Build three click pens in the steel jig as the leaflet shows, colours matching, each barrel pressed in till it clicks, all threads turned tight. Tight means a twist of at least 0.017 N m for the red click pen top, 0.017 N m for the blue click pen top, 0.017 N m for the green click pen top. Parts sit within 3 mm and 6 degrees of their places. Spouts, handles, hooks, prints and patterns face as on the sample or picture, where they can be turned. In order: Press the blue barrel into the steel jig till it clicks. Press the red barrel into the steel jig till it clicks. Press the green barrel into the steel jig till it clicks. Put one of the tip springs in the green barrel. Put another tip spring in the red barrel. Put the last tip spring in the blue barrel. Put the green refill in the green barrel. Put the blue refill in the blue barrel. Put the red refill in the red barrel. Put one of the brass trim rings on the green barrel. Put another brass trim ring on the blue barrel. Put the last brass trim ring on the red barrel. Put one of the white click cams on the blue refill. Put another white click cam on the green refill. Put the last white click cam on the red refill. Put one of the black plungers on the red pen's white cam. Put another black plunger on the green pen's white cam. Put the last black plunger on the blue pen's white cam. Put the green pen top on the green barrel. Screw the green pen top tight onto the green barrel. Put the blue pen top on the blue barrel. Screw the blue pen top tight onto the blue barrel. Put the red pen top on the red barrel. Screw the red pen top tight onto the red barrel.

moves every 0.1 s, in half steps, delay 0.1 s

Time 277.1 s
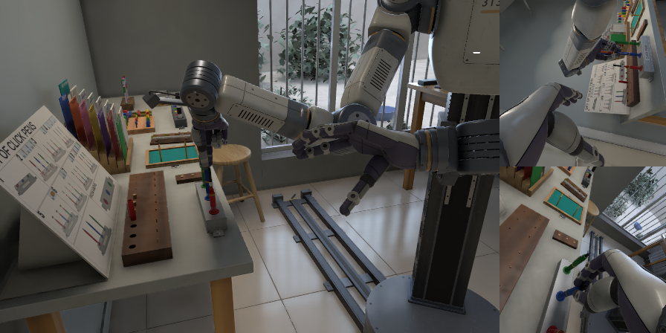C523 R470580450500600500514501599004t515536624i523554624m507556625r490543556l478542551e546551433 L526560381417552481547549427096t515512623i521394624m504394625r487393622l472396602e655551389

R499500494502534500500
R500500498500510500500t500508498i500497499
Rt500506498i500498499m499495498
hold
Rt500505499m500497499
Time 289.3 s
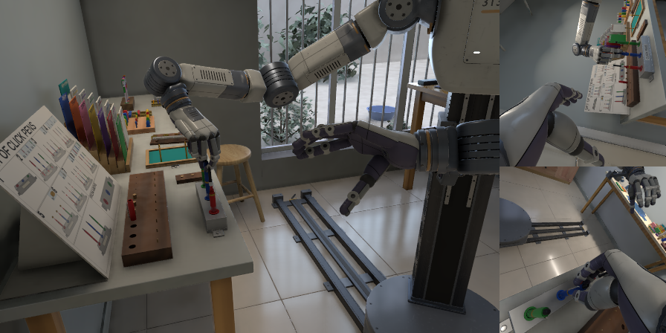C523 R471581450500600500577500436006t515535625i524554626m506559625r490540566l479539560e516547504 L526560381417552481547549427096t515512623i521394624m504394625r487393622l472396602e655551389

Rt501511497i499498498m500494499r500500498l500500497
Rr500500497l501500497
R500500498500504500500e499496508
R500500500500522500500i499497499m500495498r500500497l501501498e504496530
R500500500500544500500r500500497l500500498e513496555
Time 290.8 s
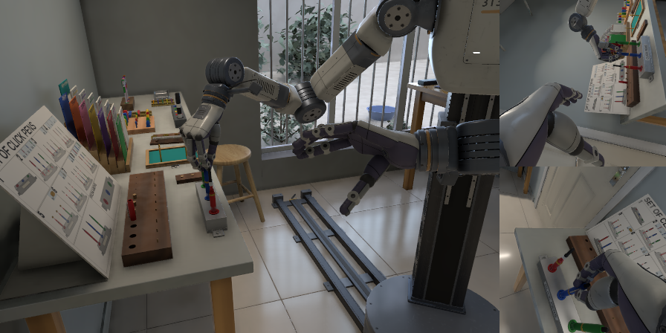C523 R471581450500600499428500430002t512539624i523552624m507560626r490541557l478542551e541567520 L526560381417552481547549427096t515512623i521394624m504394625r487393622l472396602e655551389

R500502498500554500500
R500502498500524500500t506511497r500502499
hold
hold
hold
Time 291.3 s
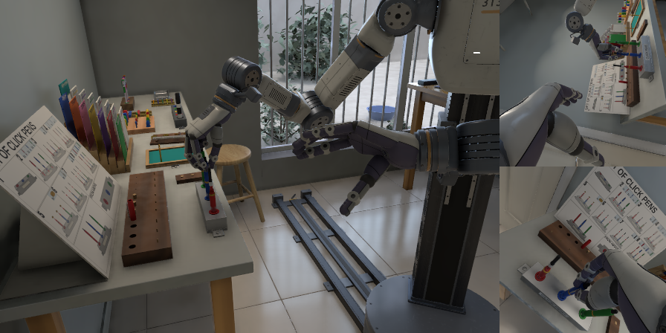C523 R471581450500600499409499458002t512538625i523552625m507559626r490543556l478542551e542570516 L526560381417552481547549427096t515512623i521394624m504394625r487393622l472396602e655551389

R500502500502520498500t507511497
R498502500502546498500
R498502498502578500500
R500502498500600500500
R500502498500612500500
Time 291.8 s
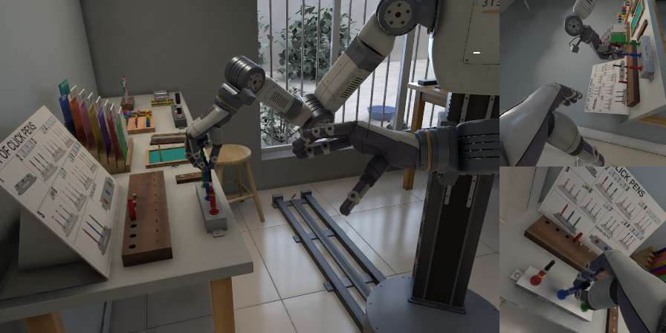C523 R471581450500600500400500494002t513538625i523552625m507559625r490543556l478542551e542573506 L526560381417552481547549427096t515512623i521394624m504394625r487393622l472396602e655551389

R498502498502610500500t508512496i500499500m499490496
R498502498502598500500e497506385
R496500501502582500500e529512353
R498502500502574500500e547506333
R502502498502584498500e543480319
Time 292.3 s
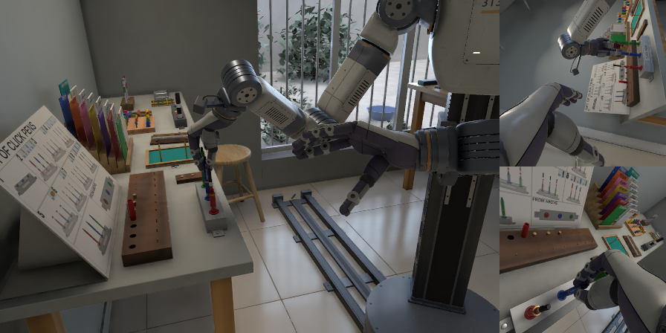C523 R470581450500600499425500566002t515539625i524554625m506559626r490543556l478542551e543575482 L526560381417552480547549427096t515512623i521394624m504394625r487393622l472396602e655551389

R502502500502602498500e525446321
R500502500502612498500e505414332
R498502500502612500500t505511497e484392359
R500502498502602500500e470386395
R502502498502588498500e460390426
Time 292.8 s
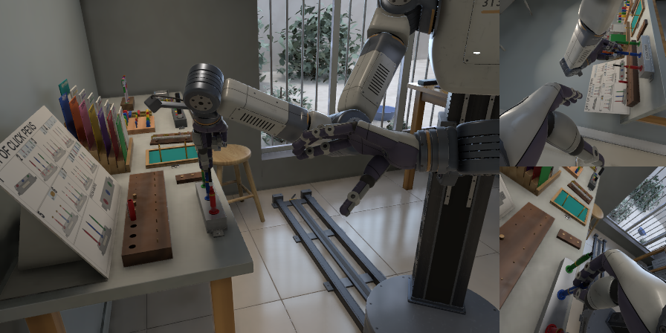C523 R470581450500600499509501600002t515538625i524554626m506558626r490543556l478542551e546555436 L526560380417552481547549427096t515512623i521394624m504394625r487393622l472396602e655551389

R502502498502558498500t504508497i499499499m500493497e469424460
hold
R500502500502506500500r500500501
Rt504509497i499498499
Rt504510497m499492496
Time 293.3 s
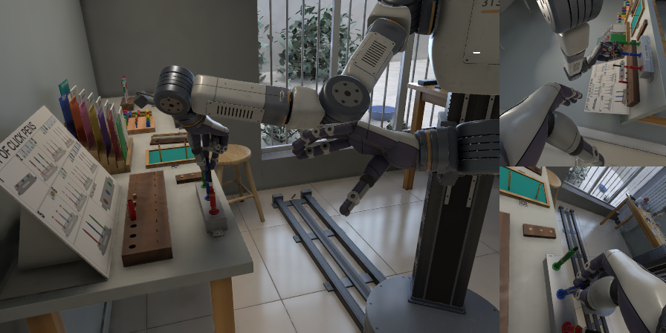C523 R471581449501600500542499591003t515538624i524554625m507558626r490543556l478542551e542545431 L526560381417552481547549427096t515512623i521394624m504394625r487393622l472396602e655551389

Rt504511497i499497499m499491496r500500499
R498502500
R496502502e499494496
Re499490494
hold
hold
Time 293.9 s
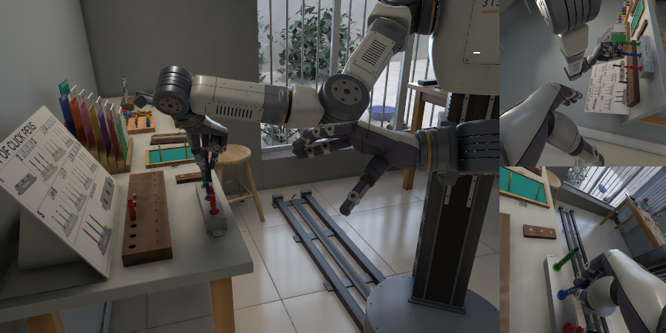C523 R470581450501600500542499591003t515538625i524554625m506558625r490543556l478542551e542544430 L526560381417552481547549427096t515512623i521394624m504394625r487393622l472396602e655551389

hold
R500502500500508500500
R500502500500514500500e491484495
R498502500500512500500
hold
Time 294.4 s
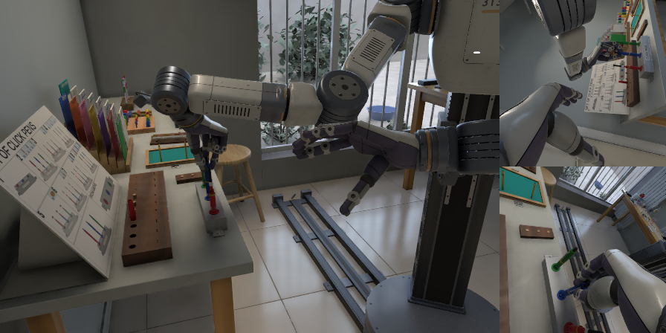C523 R470582450501600500547499588003t515538625i524554625m506558625r490543556l478542551e540542430 L526560381417552481547549427096t515512623i521394624m504394625r487393622l472396602e655551389

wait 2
R500500500
R500498500e503490492
hold
R500498500
R500498500
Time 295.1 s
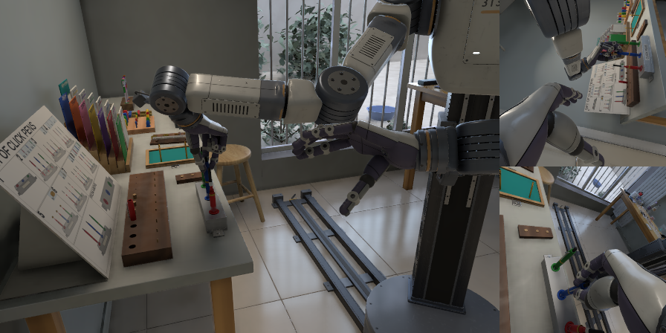C523 R470581450501600500548499588003t515538625i524554625m506558625r490543556l478542551e540540429 L526560380417552481547549427096t515512623i521394624m504394625r487393622l472396602e655551389

R500498500
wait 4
R500496500
hold
hold
Rt503511496
hold
Rt501505499i500499500m500495498
R502498500t500500501i500499500m500499500
Rt500498500i500502500m500502500
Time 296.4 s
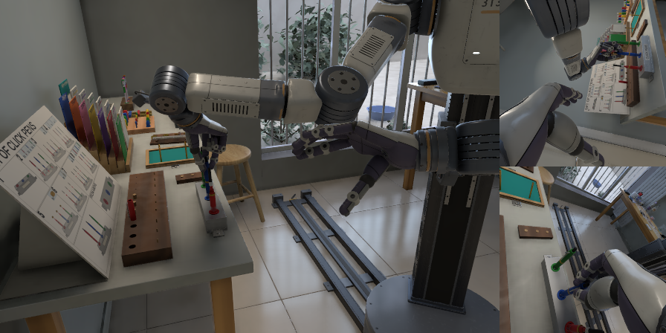C523 R470581450501600500548499588004t514537625i524554625m506559626r490543556l478542551e540540429 L526560381417552481547549427096t515512623i521394624m504394625r487393622l472396602e655551389

Rt501496500i500505500m500504500
Rt501490499i500511500m500510499r500499502l500499501
R500500500i500512500r500497503l501498505
Rt500494500i500507500m500503500r500499505l500499503
Rt500498500i500502500m500499500r500499503l501499506
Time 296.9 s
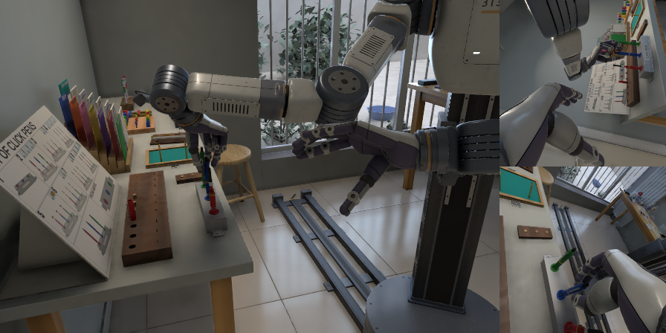C523 R470581450501600500548499588025t515527625i524567625m506568625r490541559l478540554e540540429 L526560381417552481547549427096t515512623i521394624m504394625r487393622l472396602e655551389

R500488500498494500500r500500502l500499504
R500464500498484500500t500501500r500500502e514482480
R500450500500460502500r500500502e533470459
R500452498500430500500r500500502l501500501e559484454
R498464496500408500500r500500502l501500501e570514465
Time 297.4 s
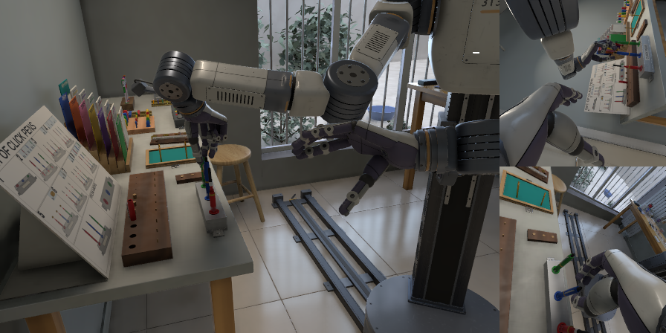C523 R470573450500600499523501597023t515528625i524566625m506566625r490541563l478539558e547536422 L526560381417552481547549427096t515512623i521394624m504394625r487393622l472396602e655551389

R489476495500398500500r500500502e566538483
R481490492502398502500r500500502e558546497
R477500491502398502500e544560514
R476508489500396502500r500499502e532568530
R476512487500398500500e520560532
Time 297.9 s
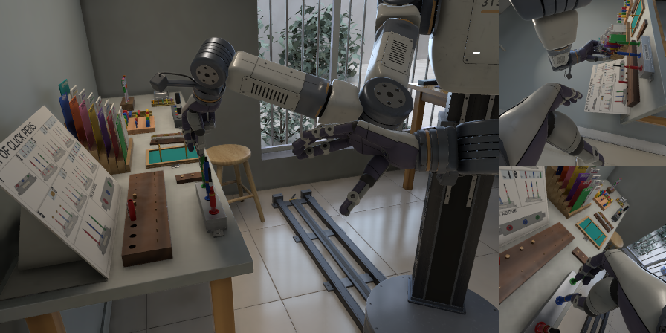C523 R466570448500600500440501580023t515528625i524566625m506566625r490540565l479539559e559549423 L526560381417552481547549427096t515512623i521394624m504394625r487393622l472396602e655551389

R474512485500396500500e508542529
R470514486500398500500
R457518481498412502500
R440528473498440502500
R423536464498468500500
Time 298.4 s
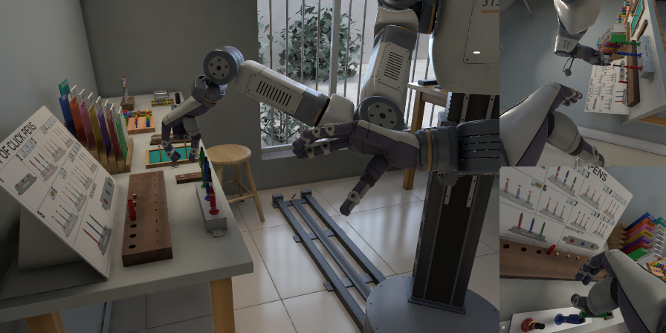C523 R458573444500600500402500519023t515528625i524566625m506566625r490540566l479539559e558555429 L526560381417552481547549427096t515512623i521394624m504394625r487393622l472396602e655551389

R412542457
R410542455
R416540456500500500500
R427536463
R440534471
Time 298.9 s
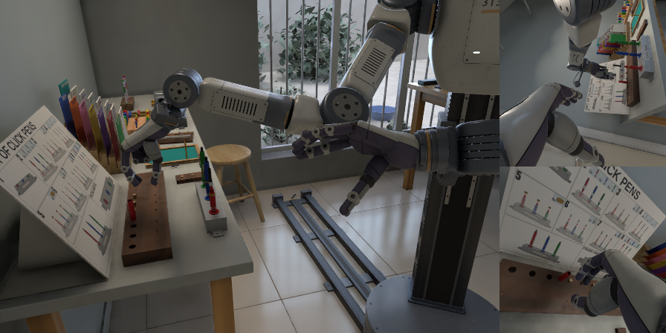C523 R437583433500600501400500509023t515528625i524566625m506566625r490540566l479539559e543552435 L526560381417552481547549427096t515512623i521394624m504394625r487393622l472396602e655551389

R459526481
R481514490
hold
hold
hold
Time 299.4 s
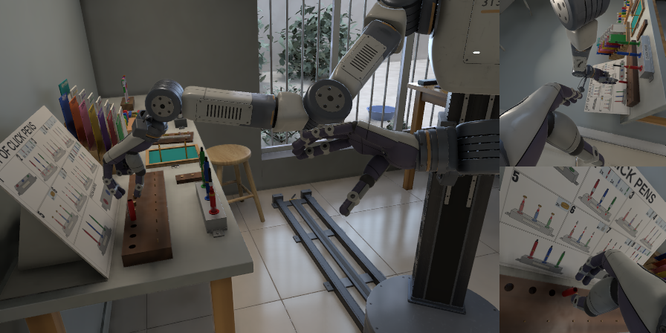C523 R430587430500600500400500510023t515528625i524566625m506566625r490540566l479539559e536548439 L526560381417552481547549427096t515512623i521394624m504394625r487393622l472396602e655551389

hold
R500502500
R500502500
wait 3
Re497506508
R498500500e491520527
Re487530542
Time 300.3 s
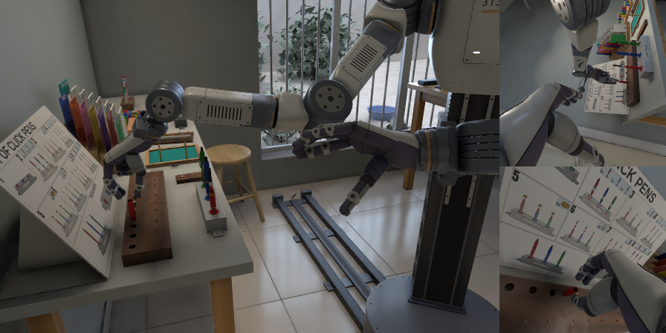C523 R430587430500600500400500510023t515528625i524566625m506566625r490540566l479539559e535550441 L526560380417552481547549427096t515512623i521394624m504394625r487393622l472396602e655551389

Re486532550
R500500500e485528552
Re481524557
Re481518557
Re485512542
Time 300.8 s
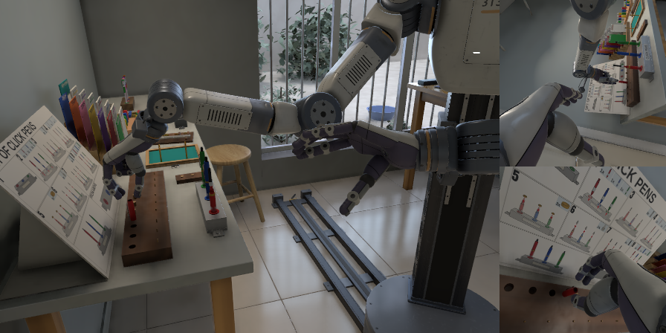C523 R430587430500600501400500510023t515528625i524566625m506566625r490540566l479539559e531556454 L526560381417552481547549427096t515512623i521394624m504394625r487393622l472396602e655551389

hold
hold
hold
R502516498
R502532498
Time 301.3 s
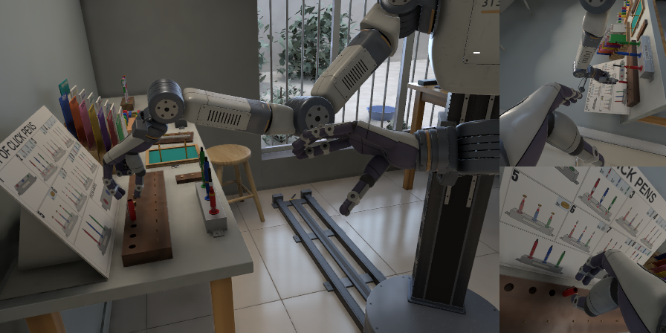C523 R430588430500600500400500510023t515528625i524566625m506566625r490540566l479539559e530557457 L526560380417552481547549427096t515512623i521394624m504394625r487393622l472396602e655551389

R502536498
R500524500498500500500
R500512500
hold
hold
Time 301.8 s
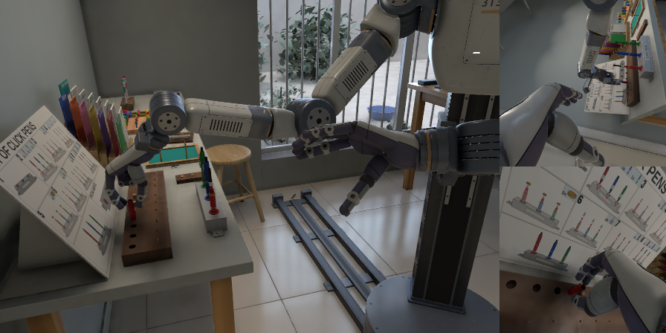C523 R430594430500600499400500509023t515528625i524566625m506566625r490540566l479539559e531558457 L526560381417552481547549427096t515512623i521394624m504394625r487393622l472396602e655551389

hold
hold
hold
R500498500
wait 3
Rt500506500i500495500m500495500
hold
Rt500506500i500495500m500495500
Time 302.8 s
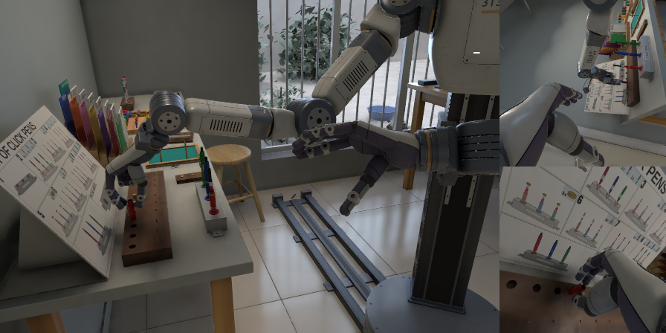C523 R430593430500600499400500509018t515531625i524564625m506564625r490540566l479539559e531558457 L526560381417552481547549427096t515512623i521394624m504394625r487393622l472396602e655551389

Rt500506500i500495500m500495500
Rt500506500i500495500m500495500
Rt500506500i500495500m500495500
Rt500501499i500494500m500500499
Ri500495500m500500499
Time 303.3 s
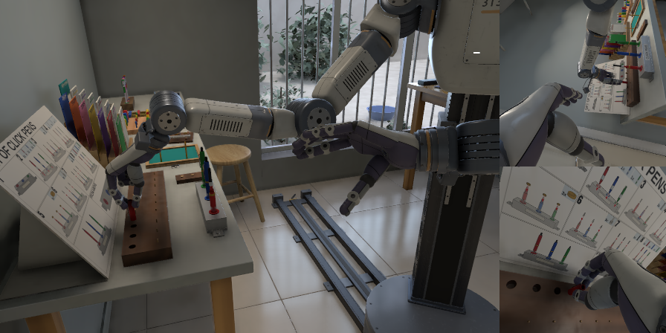C523 R430593430500600499400500509006t516537626i524556626m506559626r490540566l479539559e531558457 L526560381417552481547549427096t515512623i521394624m504394625r487393622l472396602e655551389

Rt499505499m500497499
Rt500509498i499499499m500495499r500501498l500500499
R500490500500498500500r500500497l500500498
R500472500500496500500l500500497
R498448500500488500500r500500497
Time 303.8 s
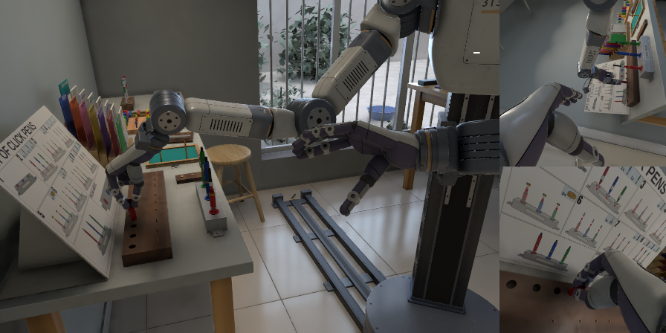C523 R430593430500600499400500509003t515538625i524553625m506559626r490540565l479539558e531558457 L526560381417552481547549427096t515512623i521394624m504394625r487393622l472396602e655551389

R500424500500476500500l500501498
R502406502500462500500
R504396501500452500500r500501498
R519404504500444500500
R547422504500440498500
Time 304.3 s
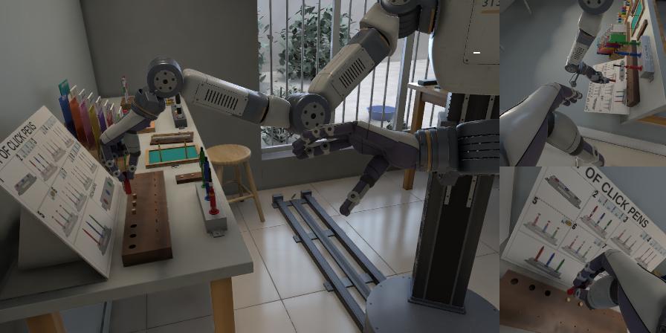C523 R431571430500600500402500480003t516539625i524554625m506560626r490541561l478540555e526554459 L526560381417552481547549427096t515512623i521394624m504394625r487393622l472396602e655551389

R577450506500436498500
R598476506500434500500
R606496507500436500500
R608502506500440498500
R604502507500448498500
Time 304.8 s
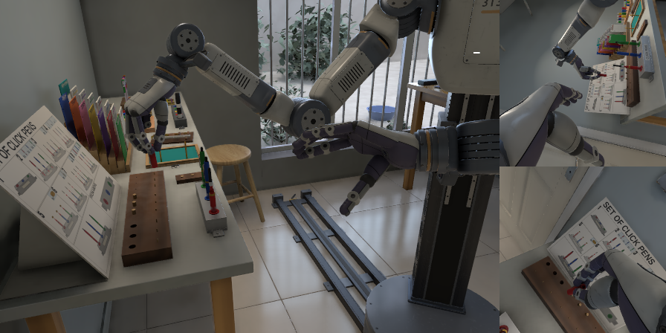C523 R452562431499600500427499432003t516539625i524554625m506560626r490541561l478540555e532563465 L526560381417552481547549427096t515512623i521394624m504394625r487393622l472396602e655551389

R602504507500454498500
R590506507500466498500
R573506505499480496500
R549508502
R522506501
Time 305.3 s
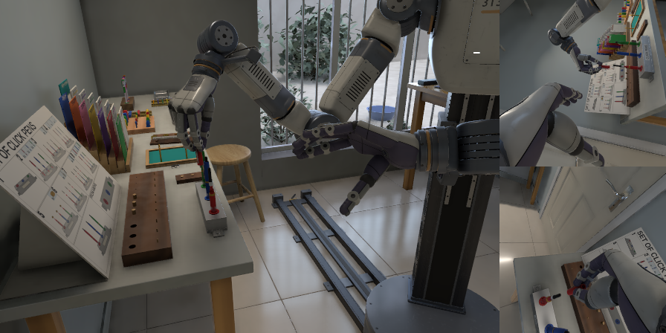C523 R474562433499600499451499413003t516539625i524554625m506560626r490541561l478540555e540571468 L526560381417552481547549427096t515512623i521394624m504394625r487393622l472396602e655551389

R506502501500500498500
R500500500
hold
R500502500
R502504504499500508500t499506498m500494497
R507508505498500514500
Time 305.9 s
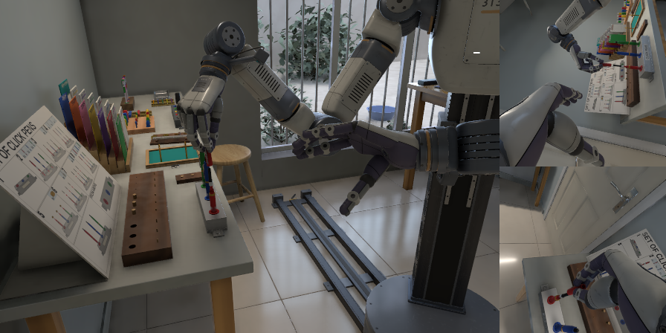C523 R475563433500600499451499413003t516539625i524554625m506560626r490541561l478540555e541572469 L526560381417552481547549427096t515512623i521394624m504394625r487393622l472396602e655551389

R506512503498500512500
R502518502e520512499
R500528500
R500538498
R500544500
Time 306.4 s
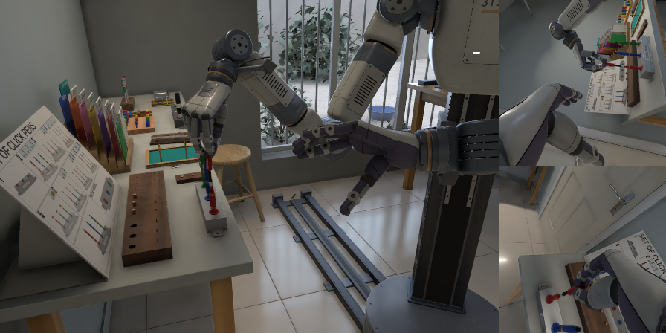C523 R476568433493600498451495413003t516538625i524554625m507559626r490541561l478540555e547575470 L526560381417552481547549427096t515512623i521394624m504394625r487393622l472396602e655551389

R500542502
R500536500
R500528500
R500516500
hold
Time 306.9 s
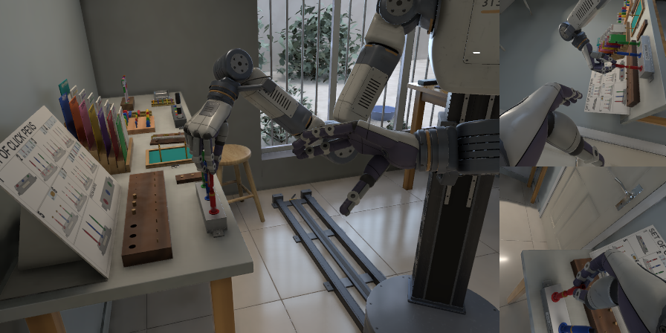C523 R476577434493600498451495413003t516538625i524554625m507559626r490541561l478540555e551578472 L526560381417552481547549427096t515512623i521394624m504394625r487393622l472396602e655551389

hold
hold
hold
R502502498
R502504498
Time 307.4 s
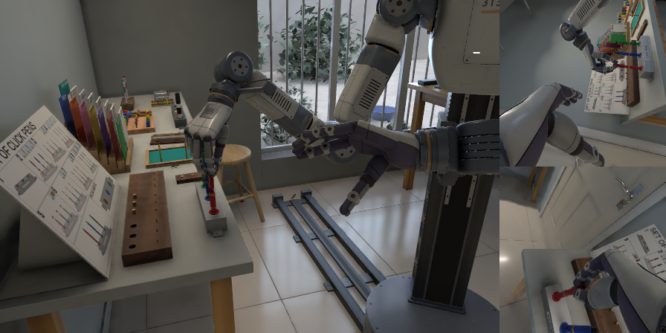C523 R476577434493600498451495413003t516538625i524554625m507559626r490541561l478540555e551578472 L526560381417552481547549427096t515512623i521394624m504394625r487393622l472396602e655551389

R500508500
R500512500
R500514500
R500510500
hold
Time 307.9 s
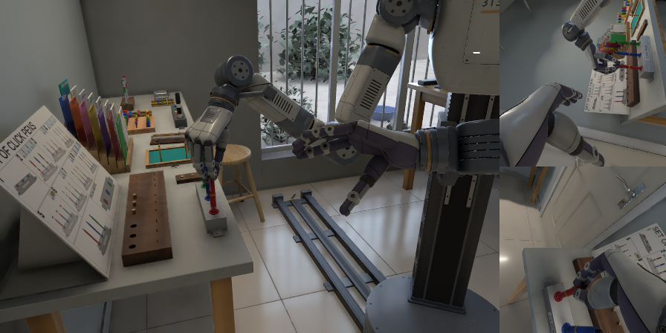C523 R476579433493600498451495413003t516538625i524554625m507559626r490541561l478540555e553579473 L526560381417552481547549427096t515512623i521394624m504394625r487393622l472396602e655551389

hold
R500502500500520500500t499503499i500500499m500497499
R500502498500544500500t500499500i500499500m500499500
R501502496502572500500t500499500i500501500m500501500e535514504
R501502496502592500500e525514519
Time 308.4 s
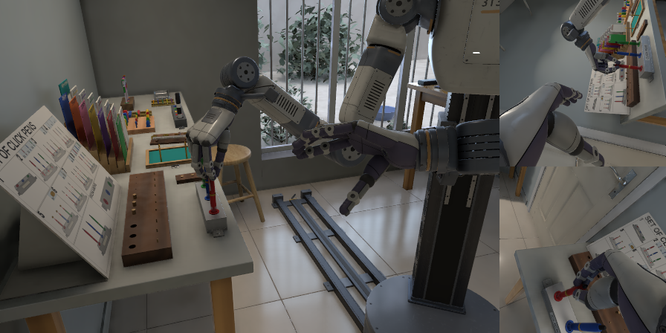C523 R476579433493600500430495429005t515537625i524554625m507560626r490541561l478540555e557580471 L526560381417552481547549427096t515512623i521394624m504394625r487393622l472396602e655551389

R499502496500604500500e512510519
R497502494500606502500i500501500e506500485
R497500494500608502500e492490469
R497500494500606502500e487480447
R496500497500606500500
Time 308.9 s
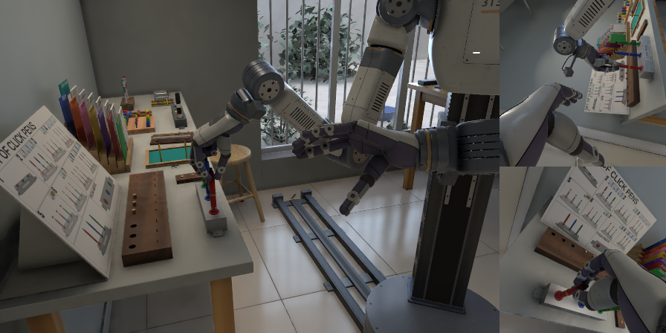C523 R476580432495600506401495512006t516537625i524555625m507561626r490541561l478540555e557580468 L526560381417552481547549427096t515512623i521394624m504394625r487393622l472396602e655551389

R496500497500608500500
R496500497500606500500
R496500497500606500500m500499499
R494500501500606500500e472428407
R492498503500608500500m500498499e478408390
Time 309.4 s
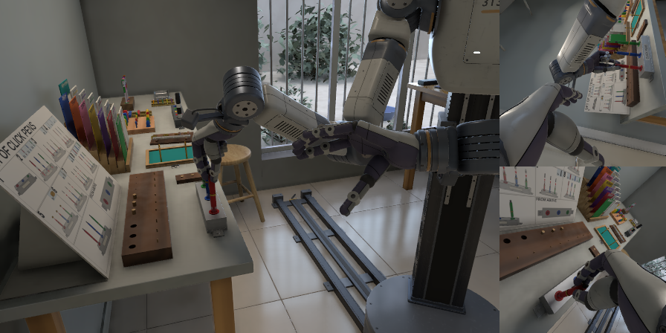C523 R475580432501600507450495587007t516536625i524555625m507561626r490541561l478540555e553567445 L526560381417552480547549427096t515512623i521394624m504394625r487393622l472396602e655551389

R494498503500606498500e478386388
R498500500500604498500e467368401
R500500500502592500500t500502499e457370431
R500500500502578500500e452386460
R500500500502548500500
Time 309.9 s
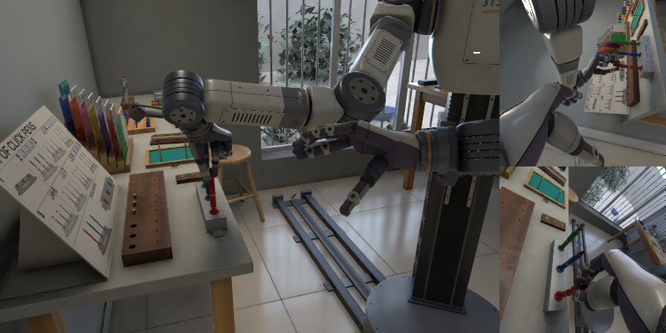C523 R474580432506600504530494595006t516537625i524555625m507561626r490541561l478540555e544538424 L526560381417552481547549427096t515512623i521394624m504394625r487393622l472396602e655551389

R498500500500520500500
R500500500t500502499i500501500m499498499r500499505l500499504
Rt500506498i499499499m499496498
Rt500510497i499496499m499494498r500500501l501500500
R500500500500498500500t500504499i500498500m500497499l500500498e503494496
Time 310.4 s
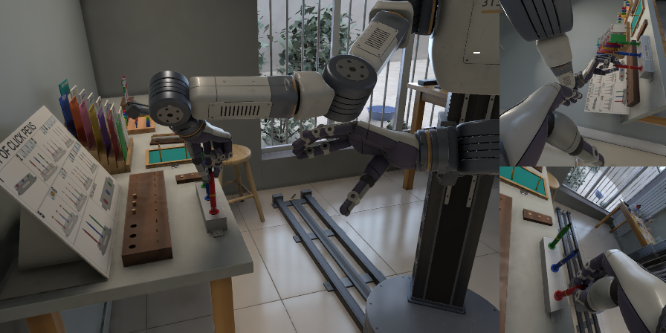C523 R474580432507600503539494592004t516538624i523555625m506560625r491540565l479540558e542535424 L526560380417552481547549427096t515512623i521394624m504394625r487393622l472396602e655551389

R500500500500496500500t500499500i501500500m501501500r500500498e505490491
R502500500499494504500t500496500i500504500m501503500r500500499l500500499e518492484
R506500501495490511500t500494500i500506500m500505500r500500499e537498475
R506498501494484513500t499490500i500509500m500508500r500500501l500500501e549496470
R504498501495474509500t499492500i500507500m500504500r500500502l500500502
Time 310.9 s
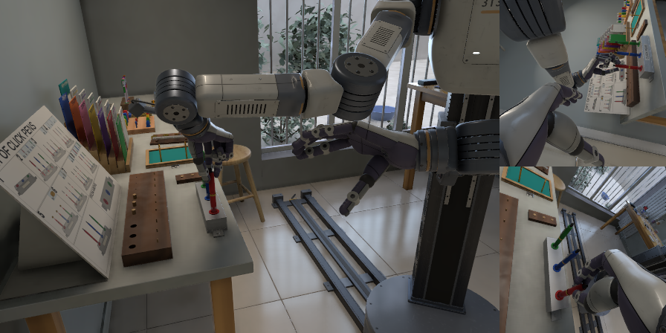C523 R475580432501600501532499595015t516532624i524560625m507565625r491540562l478540556e548533420 L526560380417552481547549427096t515512623i521394624m504394625r487393622l472396602e655551389

R502500502498450502500i500505501m500501500
R500502502500418500500t500499500r500500502l500500502e571572503
R500500500502394500500e577614530
R502500500502384500500r499500502e567638564
R502500500500380500500e544636593
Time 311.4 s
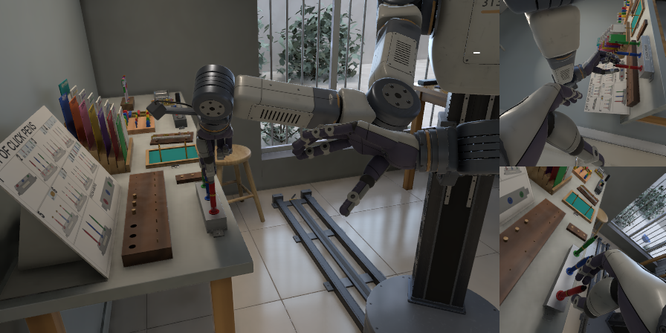C523 R475579433500600500463500593023t515528624i524565626m507566625r490540565l478540559e564552424 L526560380417552481547549427096t515512623i521394624m504394625r487393622l472396602e655551389

R502500500500380500500e519626619
R502500500500380500500e509598614
R502502500500380498500l501499500
R500500500498382498500e496546577
R499500504498382500500
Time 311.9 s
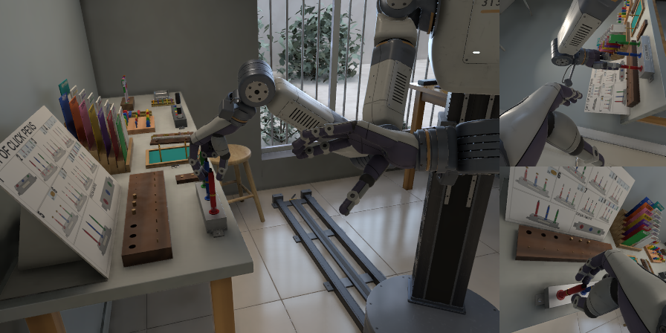C523 R476580432501600501401500515023t515528624i524565626m507566625r490540566l479539559e567575448 L526560381417552481547549427096t515512623i521394624m504394625r487393622l472396602e655551389

R499500504498380500500
R497500506498382498500
R497498504498384498500
R497498504498382498500
R497500504498382498500
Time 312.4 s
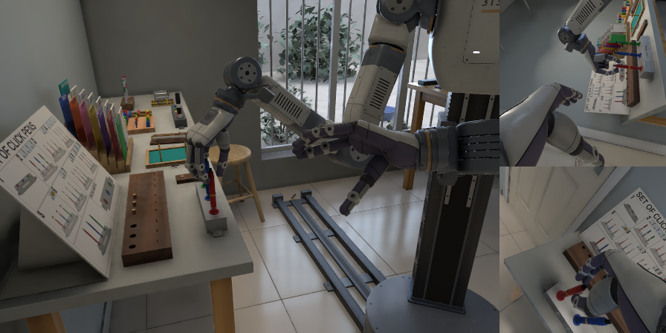C523 R476580432500600501428501430023t515528624i524565626m507566625r490540566l479539559e557578463 L526560381417552481547549427096t515512623i521394624m504394625r487393622l472396602e655551389

R497500504498380498500
R495498505498382498500e398454584
R494496503498382498500e389436607
R495498507500390498500e391416607
R497498506499402496500e403406579
